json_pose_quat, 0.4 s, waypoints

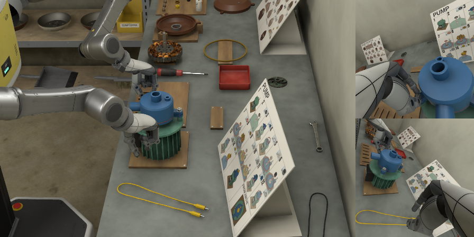R 581 -327 226, 0 0 -100, 71 70 0, 9, tips 16 32 134, 17 69 136, 7 47 81, -11 44 71. L 555 16 170, 7 -10 -99, -83 -56 0, 0, tips 17 -40 133, 20 -62 134, 7 -47 73, -11 -44 65. Base. Camera 798 -1569 1246, -7 80 -59, 100 6 -4
{"right": {"position": [0.581, -0.327, 0.226], "rotation": [0.000, 0.384, 0.923, 0.002], "gripper": 0.009, "thumb": [0.016, 0.032, 0.134], "index": [0.017, 0.069, 0.136], "middle": [0.007, 0.047, 0.081], "ring": [-0.011, 0.044, 0.071]}, "left": {"position": [0.555, 0.016, 0.170], "rotation": [0.029, 0.881, -0.470, 0.053], "gripper": 0.000, "thumb": [0.017, -0.040, 0.133], "index": [0.020, -0.062, 0.134], "middle": [0.007, -0.047, 0.073], "ring": [-0.011, -0.044, 0.065]}, "base": [0.000, 0.000, 0.000]}

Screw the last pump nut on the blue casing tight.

{"right": {"position": [0.582, -0.327, 0.225], "thumb": [0.015, 0.033, 0.134], "index": [0.016, 0.069, 0.136], "ring": [-0.011, 0.044, 0.070]}, "left": {"position": [0.557, 0.017, 0.171], "rotation": [0.044, 0.694, -0.718, 0.042], "thumb": [0.017, -0.046, 0.131], "index": [0.019, -0.057, 0.132], "middle": [0.007, -0.047, 0.071], "ring": [-0.011, -0.044, 0.064]}}
